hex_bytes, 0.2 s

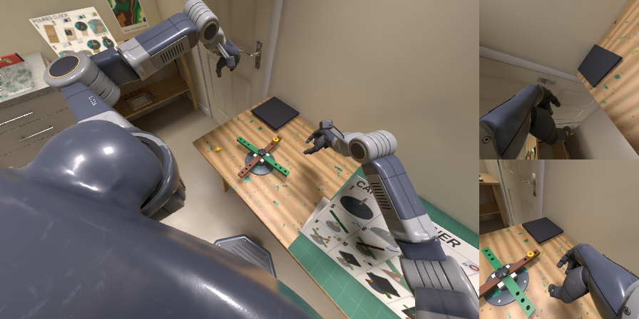R 259 483 368, -38 91 15, 36 0 93, 24, tips 15 20 124, 15 74 126, 6 43 74, -10 40 66, -21 39 59. L -54 342 630, -26 91 33, -76 1 -65, 30, tips 15 -16 124, 15 -77 125, 6 -44 74, -10 -40 66, -21 -39 60. Base. Head 34 57. Camera 677, 0 84 54, 100 0 0

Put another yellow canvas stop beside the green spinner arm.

5E37C26F97CF7FC896BFA800800800800800800800800800800800800800800800800800800800800800B0A800800800800800800800800800800800800800800800800800800800800
